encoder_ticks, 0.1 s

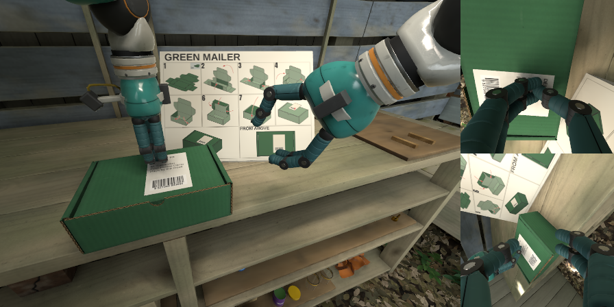R joints 50 81 -60 138 30 -47 -118, 435 -190 927, 65 36 -67, -58 -32 -74, 50, tips 0 -34 145, 12 33 146, -12 33 147. L joints 111 19 -119 62 -55 57 51, 537 -4 872, 3 0 -100, 100 -2 3, 0, tips 0 3 143, 12 -2 145, -12 -3 145. Torso joints 481. Base. Head -20 30. Camera 192 -31 1060, 81 -30 -50, -34 -94 0
2619,2975,1362,3618,2388,1518,703,50,0,-34,145,12,33,146,-12,33,147,3315,2261,697,2758,1426,2697,2629,0,0,3,143,12,-2,145,-12,-3,145,481,0,0,2048,1820,2391

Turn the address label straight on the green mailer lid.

2620,2976,1362,3616,2390,1521,701,50,0,-34,145,12,33,146,-12,33,147,3282,2208,713,2636,1435,2738,2581,0,0,-5,139,12,4,143,-12,3,142,480,0,0,2048,1820,2391
